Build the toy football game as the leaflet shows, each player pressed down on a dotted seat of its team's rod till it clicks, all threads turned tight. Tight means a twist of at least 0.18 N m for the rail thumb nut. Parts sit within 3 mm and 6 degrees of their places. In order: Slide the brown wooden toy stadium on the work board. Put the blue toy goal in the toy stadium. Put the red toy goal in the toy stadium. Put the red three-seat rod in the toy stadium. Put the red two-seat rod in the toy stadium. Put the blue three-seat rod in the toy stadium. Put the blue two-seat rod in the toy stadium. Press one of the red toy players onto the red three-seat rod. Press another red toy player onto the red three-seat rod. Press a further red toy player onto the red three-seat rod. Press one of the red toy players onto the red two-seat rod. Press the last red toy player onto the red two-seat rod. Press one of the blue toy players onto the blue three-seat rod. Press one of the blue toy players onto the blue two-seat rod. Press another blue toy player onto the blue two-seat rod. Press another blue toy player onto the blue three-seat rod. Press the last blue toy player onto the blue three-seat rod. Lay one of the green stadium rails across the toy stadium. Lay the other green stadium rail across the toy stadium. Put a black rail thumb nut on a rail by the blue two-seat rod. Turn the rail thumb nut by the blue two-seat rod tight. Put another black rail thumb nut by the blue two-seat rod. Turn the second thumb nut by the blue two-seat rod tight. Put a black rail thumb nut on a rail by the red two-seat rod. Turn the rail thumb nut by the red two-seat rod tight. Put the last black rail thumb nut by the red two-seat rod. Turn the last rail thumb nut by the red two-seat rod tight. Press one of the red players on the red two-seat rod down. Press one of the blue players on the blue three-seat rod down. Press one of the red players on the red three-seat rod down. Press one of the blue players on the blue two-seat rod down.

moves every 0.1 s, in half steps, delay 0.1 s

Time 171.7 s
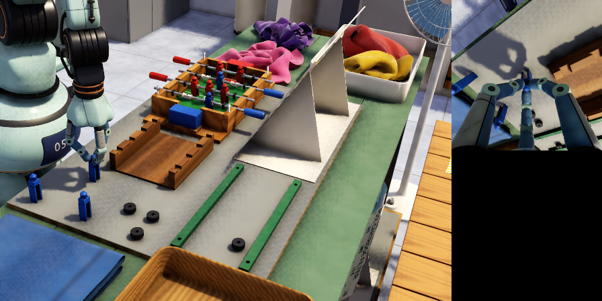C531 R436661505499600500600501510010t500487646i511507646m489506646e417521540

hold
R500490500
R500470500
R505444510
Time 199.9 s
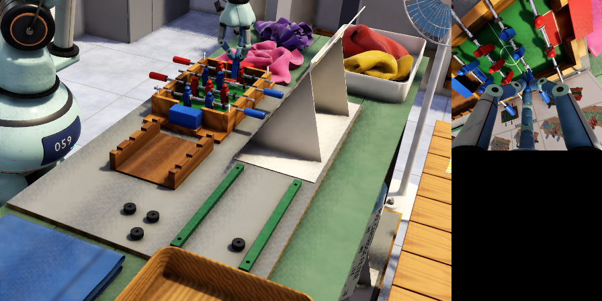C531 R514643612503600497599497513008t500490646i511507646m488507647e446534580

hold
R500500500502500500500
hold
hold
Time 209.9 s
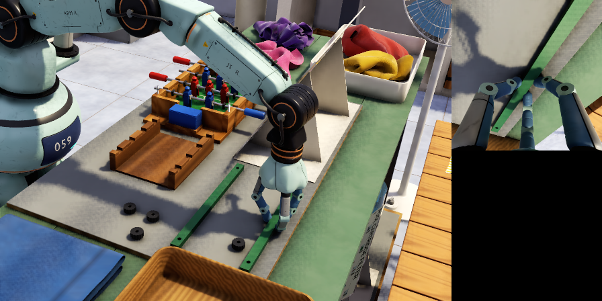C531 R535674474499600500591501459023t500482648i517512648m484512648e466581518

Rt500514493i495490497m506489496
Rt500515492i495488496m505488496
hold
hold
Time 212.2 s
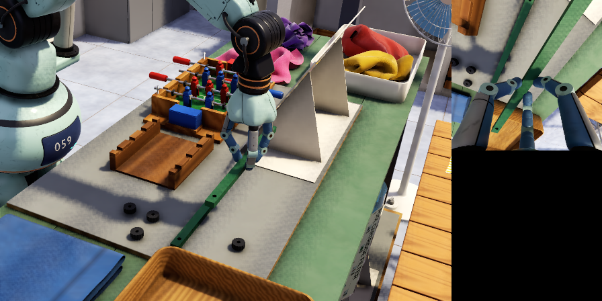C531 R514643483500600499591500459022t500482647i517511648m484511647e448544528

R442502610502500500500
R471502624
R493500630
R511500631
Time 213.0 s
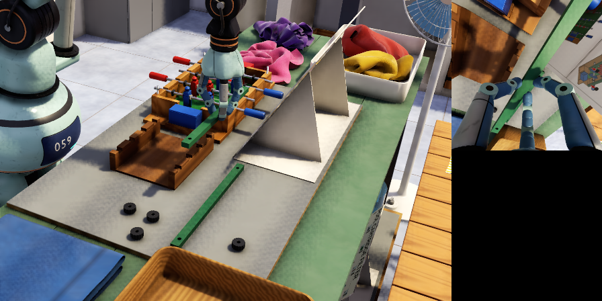C531 R504642533500600499591499459022t500482647i517511648m484511647e436527550

R541502627
R543502623
R543500623
R543502625
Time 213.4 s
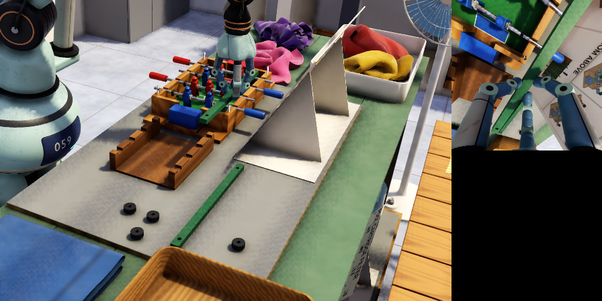C531 R513642560501600499591499460022t500482647i517511648m484511647e441529559

R543506625
R540514619
R536522609
R525534576
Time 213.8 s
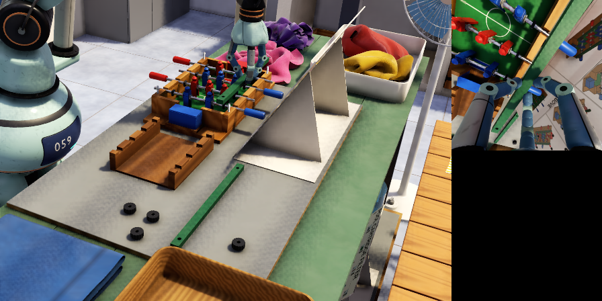C531 R522644587501600499591499460022t500482647i517511648m484511647e449535569

R513540541
R507528515
hold
hold
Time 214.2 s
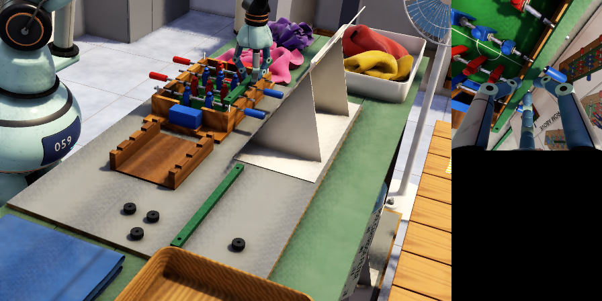C531 R525651598501600500592499460022t500482647i517511648m484511647e455541575

hold
R500506500
R500512500
R500514500
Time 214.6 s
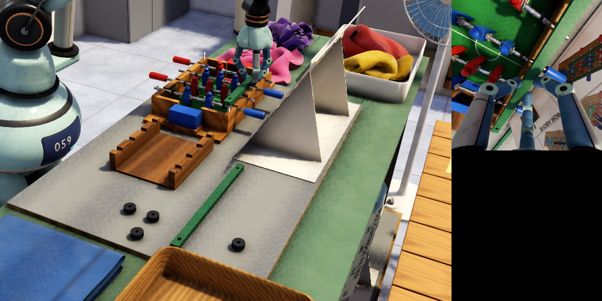C531 R525651598501600500592499460022t500482647i517511648m484511647e455541575

R500510500
R500506500
hold
hold
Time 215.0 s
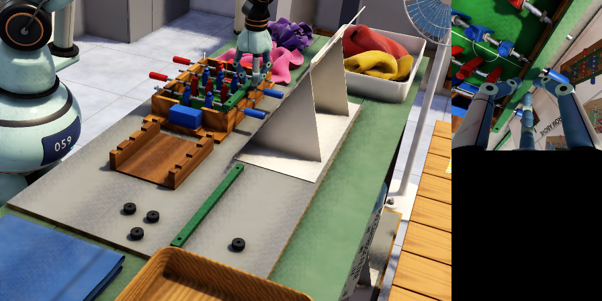C531 R525654598501600500592499460022t500482647i517511648m484511647e456542575

hold
R500508500
R500518500
R500522500
R500518500
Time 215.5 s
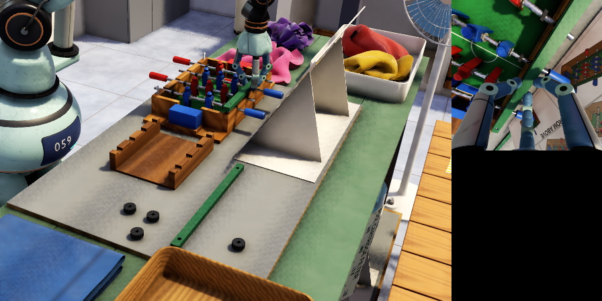C531 R525656598501600500592499460022t500482647i517511648m484511647e457543575

R500510500
hold
hold
Rt500508496i497495498m503495498
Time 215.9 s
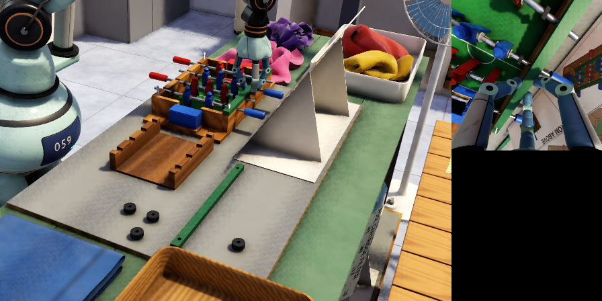C531 R525658598501600500592499460023t500481647i517511648m484512648e457544576

Rt500499500i499500500m500499500
Rt500498500i502501500m498501500
Rt500496500i504502500m496502500
Rt500490499i510504499m490504499
Rt500489499i511504499m488505499
Rt500493499i506502499m493502499
R500500500t500498500m498500500
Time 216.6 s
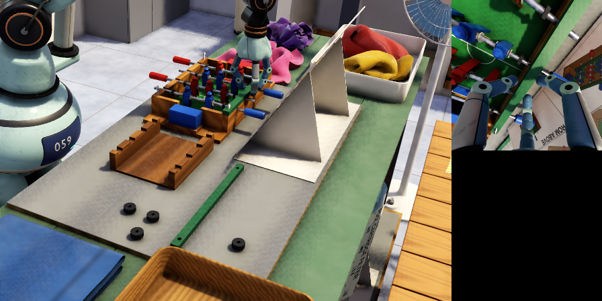C531 R525658598501600500592499460040t500472647i524515647m476515647e458544576

hold
Ri499499500
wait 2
R499478492t500499500i501500500
R496456478
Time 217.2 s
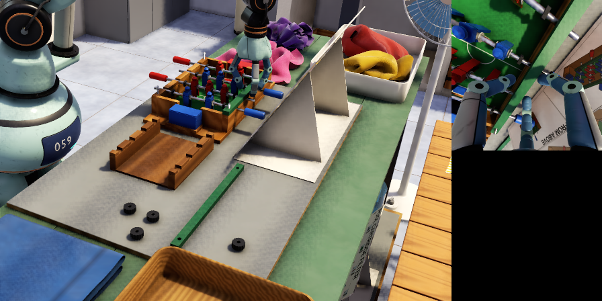C531 R525658598501600500592499460044t500470647i526515647m474515647e458544576

R488456441
R481470404
R476482382
R475490378
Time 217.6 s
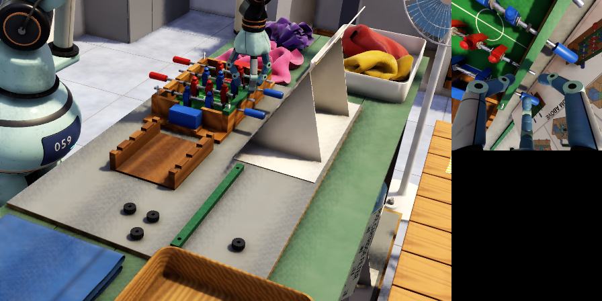C531 R522650583502600500592499460045t500469647i527515647m474515647e452538569

R475496376
R475498376
R475498376498500502500
R477500374
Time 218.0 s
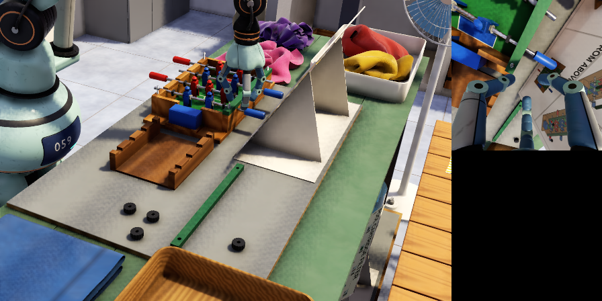C531 R517649556501600501592499460045t500469647i527515647m474515647e447533558

R477500374
R475502376
R475504378498500502500
R475506376
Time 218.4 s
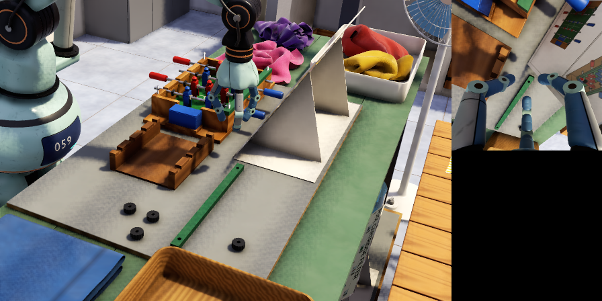C531 R511649529501600501592499460045t500469647i527515647m474515647e444533548

R477516378
R478528382
R481550396
R484568417498502502500
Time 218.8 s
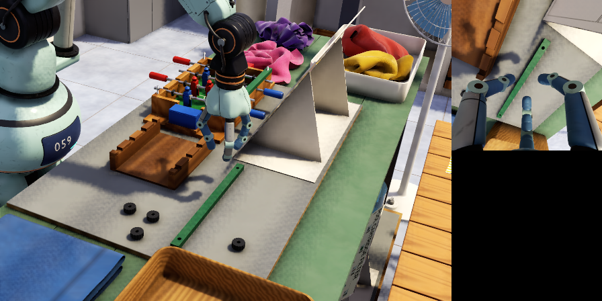C531 R506653502500600501592500460045t500469647i527515647m474515647e445537537

R491568451
R497558480
R498532496
R500512500
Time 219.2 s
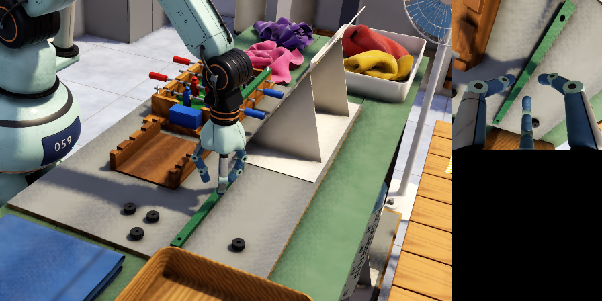C531 R504667493499600500591501459045t500469647i527515647m474515647e450545529

hold
hold
R500508502
R500518500
R500522500
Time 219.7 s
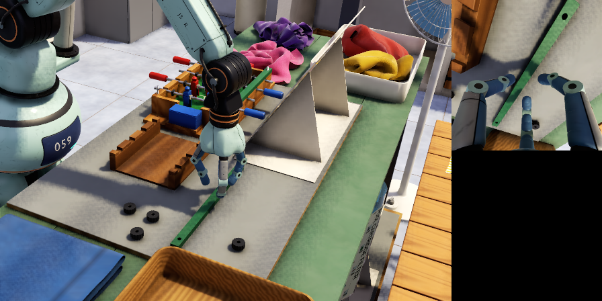C531 R504668493499600500591500459045t500469647i527515647m474515647e451546528

R498522500
R498520500502500500500
R500516500
R500510500
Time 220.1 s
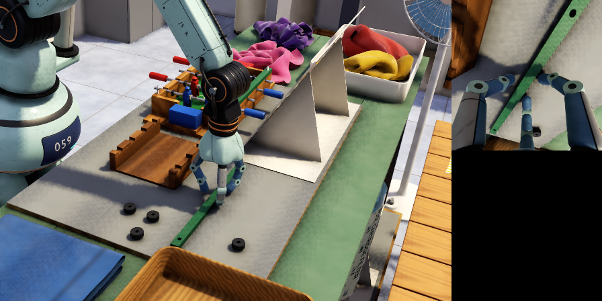C531 R504672493499600500591501459045t500469647i527515647m474515647e452549527

hold
hold
hold
Rt500505502i496498501m504498501
hold
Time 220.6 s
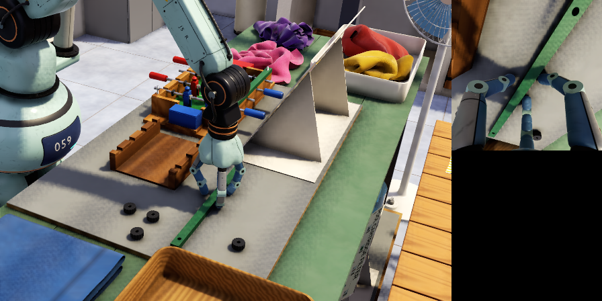C531 R504674493499600501591501459045t500469647i527515647m474515647e453549527

Rt500507501i495498501m504497501
Rt500509499i495497500m505497500
Rt500510498i494497499m506496499
Rt500511498i493496499m507496499
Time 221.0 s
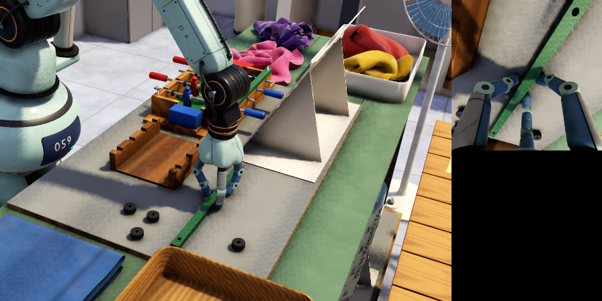C531 R504674493499600501591501459033t500477648i522513648m478513648e453549527

Rt500510497i493496498m507496498
Rt500512496i494495498m506495498
Rt500514494i494493497m507493497
Rt500515494i494491497m506491497
